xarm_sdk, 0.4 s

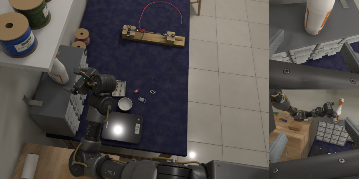R 414 -81 649, -24 97 -7, 91 24 34, 110. L 472 669 390, 33 72 -61, 91 -42 0, 110. Camera -13 397 1295, 47 0 -88, 13 -99 6
right.set_servo_cartesian([413.9, -80.7, 648.8, 101.6, -69.7, -177.2])
right.set_gripper_position(850)
left.set_servo_cartesian([471.8, 668.7, 389.6, -179.9, -52.4, 65.1])
left.set_gripper_position(849)

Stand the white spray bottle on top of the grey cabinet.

right.set_servo_cartesian([414.3, -80.4, 648.8, 101.6, -69.7, -177.3])
left.set_servo_cartesian([454.3, 631.4, 390.8, -179.5, -52.1, 64.9])
